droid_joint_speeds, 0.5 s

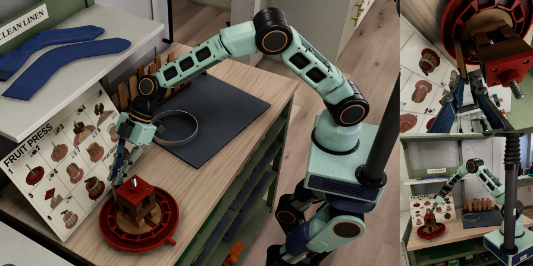R joints -25 39 -6 85 49 39 -79, 624 355 152, 25 55 -80, -91 41 0, 14. Torso joints 387. Base. Camera 155 1094 1108, 21 -70 -68, -96 -28 0

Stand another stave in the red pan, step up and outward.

[0.09, -0.22, -0.05, 0.20, -0.03, 0.03, 0.04, 0.90, 0.000, 0.000, 0.000, 0.000]
